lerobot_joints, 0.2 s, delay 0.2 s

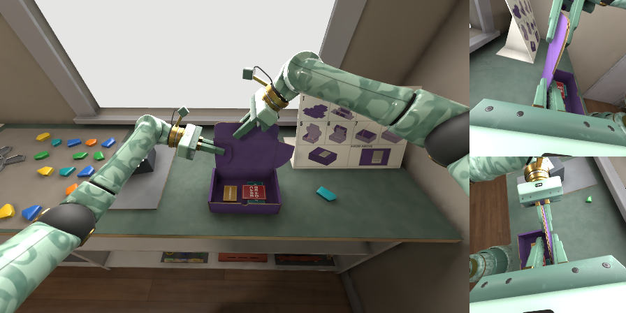R joints 94 27 -82 81 130 -74 -18, 563 -11 1022, 2 64 -77, 100 -4 -1, 17. L joints 54 20 -35 70 133 -91 -43, 562 43 952, -7 -95 -31, -100 5 6, 6. Torso joints 300. Base. Head 0 46. Camera 162 0 1337, 69 0 -72, 0 -100 0
{"right_j1.pos": 94.2, "right_j2.pos": 27.0, "right_j3.pos": -82.1, "right_j4.pos": 81.2, "right_j5.pos": 129.7, "right_j6.pos": -74.1, "right_j7.pos": -18.2, "right_grip.pos": 16, "left_j1.pos": 54.0, "left_j2.pos": 20.4, "left_j3.pos": -34.8, "left_j4.pos": 69.6, "left_j5.pos": 133.1, "left_j6.pos": -90.6, "left_j7.pos": -43.1, "left_grip.pos": 6, "t1.pos": 300.1, "forward.pos": 0.0, "left.pos": 0.0, "turn_left.pos": 0.0, "pan.pos": -0.1, "tilt.pos": 46.1}

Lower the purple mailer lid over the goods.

{"right_j1.pos": 95.0, "right_j2.pos": 27.7, "right_j3.pos": -81.7, "right_j4.pos": 80.7, "right_j5.pos": 131.8, "right_j6.pos": -76.0, "right_j7.pos": -18.0, "right_grip.pos": 17, "left_j1.pos": 53.9, "left_j2.pos": 20.4, "left_j3.pos": -34.8, "left_j4.pos": 69.5, "left_j5.pos": 132.9, "left_j6.pos": -90.3, "left_j7.pos": -43.2, "left_grip.pos": 0, "t1.pos": 300.1, "forward.pos": -0.1, "left.pos": 0.0, "turn_left.pos": 0.0, "pan.pos": -0.1, "tilt.pos": 46.1}
